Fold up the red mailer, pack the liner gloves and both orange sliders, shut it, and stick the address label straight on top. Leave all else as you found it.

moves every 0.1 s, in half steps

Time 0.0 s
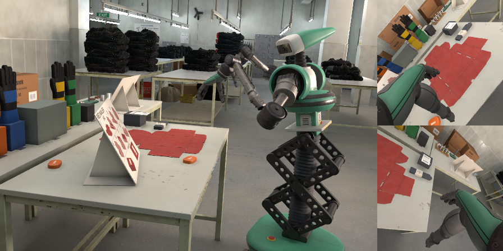C512 R560557819500600500413500549096t515488623i521606624m504606625r487607622l472604602e636539866 L531566715500600500587500450096t515512623i521394624m504394625r487393622l472396602e591571651

hold
B500503503
B500512510
L499500497 B501525520
B501537529
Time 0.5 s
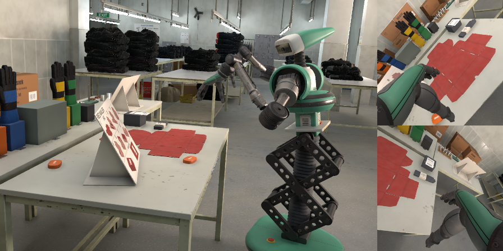C512 R555557810500600499411500546096t515488623i521606624m504606625r487607622l472604602e630539861 L530565705500600499589500454096t515512623i521394624m504394625r487393622l472396602e591571644

B500545535
B500550540
B500552542
B500551541
B500546537
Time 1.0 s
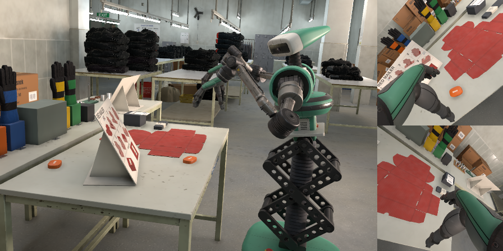C512 R534557768500600500405500532096t515488623i521606624m504606625r487607622l472604602e602539832 L525566661500600500595500467096t515512623i521394624m504394625r487393622l472396602e595571612

B500539531
B500529524
B500517514
hold
hold
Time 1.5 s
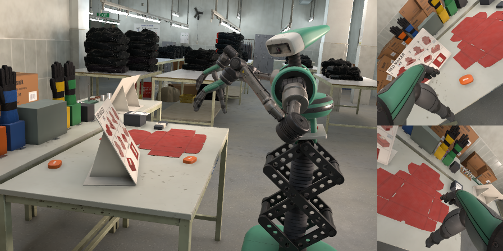C512 R528557751500600500404500526096t515488623i521606624m504606625r487607622l472604602e590539816 L526566643500600500596500473096t515512623i521394624m504394625r487393622l472396602e600571596

hold
hold
hold
R500498496
hold
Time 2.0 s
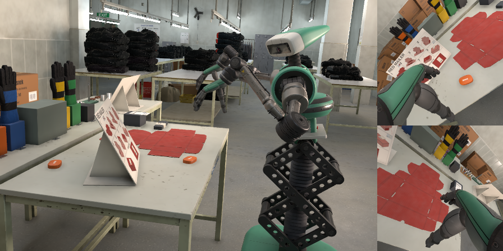C512 R528557751500600500404500526096t515488623i521606624m504606625r487607622l472604602e590539816 L526566644500600500596500473096t515512623i521394624m504394625r487393622l472396602e599571596

hold
hold
hold
hold
L494502495502498501500
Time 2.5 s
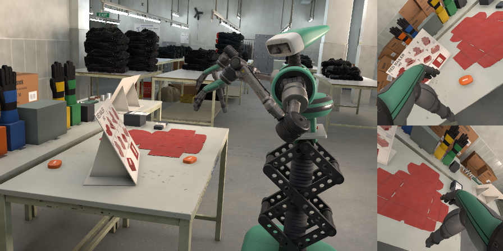C512 R528557751500600500404500527096t515488623i521606624m504606625r487607622l472604602e590539816 L526566644500600500596500473096t515512623i521394624m504394625r487393622l472396602e599571596

L481508489506494501500e494514508
L464518483512488499500e488526516
L446528478516484499500e482536525
L432542475519482498500e476544533
L421558481520480496500e466552541
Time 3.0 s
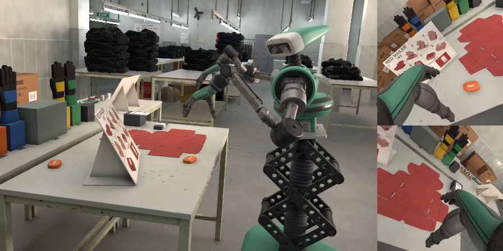C512 R528557751500600500404500527096t515488623i521606624m504606625r487607622l472604602e590539816 L512573639501599513599500486096t515512623i521394624m504394625r487393622l472396602e596578601

L411572497519482493500e456552552
L405584516515484491500e446550565
L401590543510488492500e437544575
L402592569506494492500e431536583
L406584593500500491500e426524589
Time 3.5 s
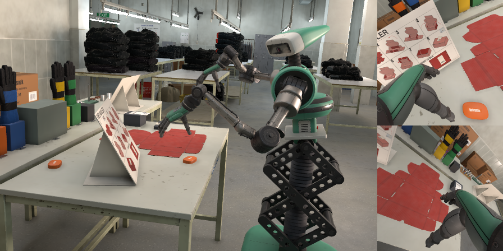C512 R528557751500600500404500527096t515488623i521606624m504606625r487607622l472604602e590539816 L487596650509597525600492496096t515512623i521394624m504394625r487393622l472396602e580590619

L413570612492504494500e425508591
L423552623486508498500e430496589
L434534624482512501500e437486585
L445518614479512503500
L457506597477512507500
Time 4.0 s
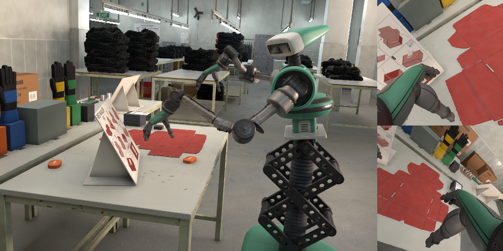C512 R528557752500600500404500527096t515488623i521606624m504606625r487607622l472604602e590539816 L469607679513599509599488488096t515512623i521394624m504394625r487393622l472396602e562587642

L468498580481510509500
L478494558486508507500
L486494535491506505500
L493496515
L498500504499500502500
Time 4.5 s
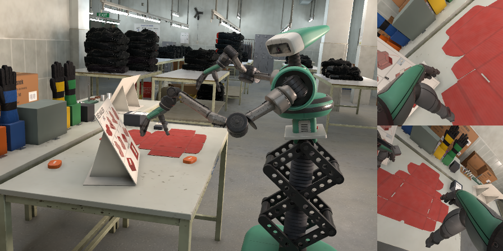C512 R528557752500600500404500527096t515488623i521606624m504606625r487607622l472604602e590539816 L465606690509600499598491484096t515512623i521394624m504394625r487393622l472396602e556583651

hold
hold
hold
R501500498
R501504494494500499500
R501510483487500499500
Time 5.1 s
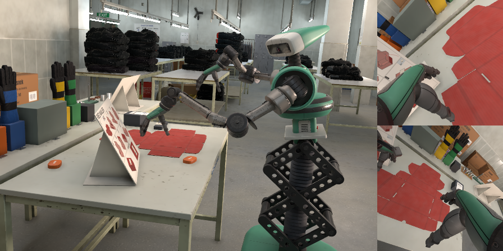C512 R528558750501600496404502527096t515488623i521606624m504606625r487607622l472604602e590540816 L465606690509600499598491484096t515512623i521394624m504394625r487393622l472396602e556583651

R501514474479500497500e503510503
R503518464472502494500e503510503 L502498501
R506522454464504492500e503518503
R508524444454506490500e505524504
R512522435445508486500e509528509
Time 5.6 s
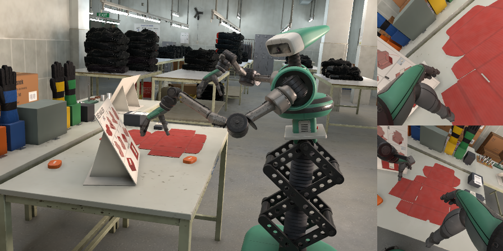C512 R530563737507593464405517527096t515488623i521606624m504606625r487607622l472604602e590544817 L465606690509600499598491484096t515512623i521394624m504394625r487393622l472396602e556583651

R517516431439510481500e510530507
R519508425432514475500e510536507
R521498421425518468500e512538508
R523488422417522460500e516542509
R519474430413526451500e520544509
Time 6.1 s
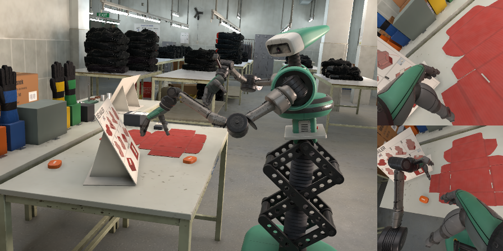C512 R536561715517546413421559515096t515488623i521606624m504606625r487607622l472604602e593553819 L465606690509600499598491484096t515512623i521394624m504394625r487393622l472396602e556583651

R514460440408530442500e523546508
R505448456404534432500e524548509
R494444475402534422500e527550508
R478444496399534414500e530550507
R462446520395536408500e531550503
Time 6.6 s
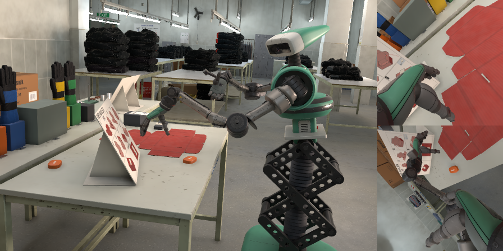C512 R533546707492464407468589468096t515488623i521606624m504606625r487607622l472604602e599565820 L465606690509600499598491484096t515512623i521394624m504394625r487393622l472396602e556583651

R448460542394536401500e534552502
R433480564392534395500e534550498
R422502583387534395500e535550496
R418526601387536397500
R419546614389538402500
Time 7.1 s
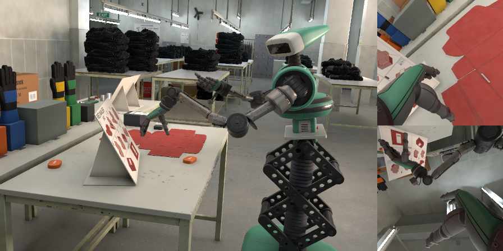C512 R512542728418446479508526404096t515488623i521606624m504606625r487607622l472604602e608577820 L465606690509600499598491484096t515512623i521394624m504394625r487393622l472396602e556583651

R423558623392542410500
R434564628397546417500
R450564627405548425500
R465562623409550434500
R482556615418550440500
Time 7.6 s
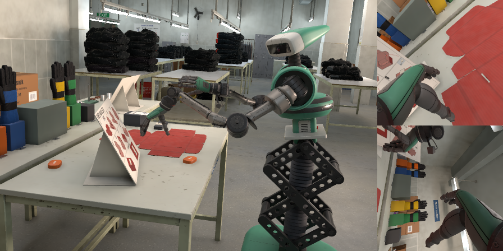C512 R496563766413532536452445432096t515488623i521606624m504606625r487607622l472604602e612584818 L465606690509600499598491484096t515512623i521394624m504394625r487393622l472396602e556583651

R498552605425548443500e498516486
R512548589432544447500e496514485
R523546574439542450500e493510486
R534544564447538452500e493504490
R542546552456532453500e497504492
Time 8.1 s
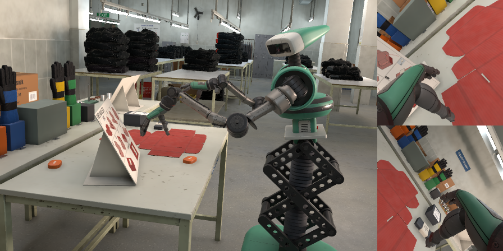C512 R503579787455585527411456490096t515488623i521606624m504606625r487607622l472604602e612587815 L465606690509600499598491484096t515512623i521394624m504394625r487393622l472396602e556583651

R546544543462526454500e496504494
R549538533467520456500e496504494
R550536525473516459500e498504495
R548530520479512464500e499502497
R545524516484510468500e501502498
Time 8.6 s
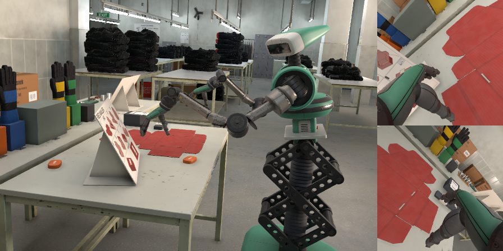C512 R518589794492599507401492513096t515488623i521606624m504606625r487607622l472604602e612588814 L465606690509600499598491484096t515512623i521394624m504394625r487393622l472396602e556583651

R541518512486508474500e501502498
R532514508488504479500e498500499
R524510505492502483500e498500499
R516506503494502489500
R508500502
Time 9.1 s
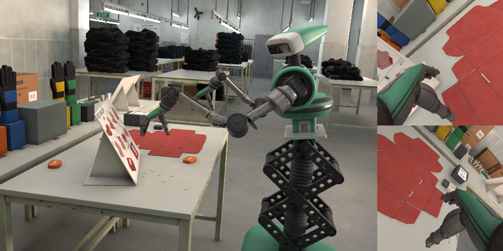C512 R525592795508600498402508516096t515488623i521606624m504606625r487607622l472604602e612589814 L465606690509600499598491484096t515512623i521394624m504394625r487393622l472396602e556583651

hold
hold
hold
R465518510 L504510500
R429536520 L506522501
R412544523 L505528503
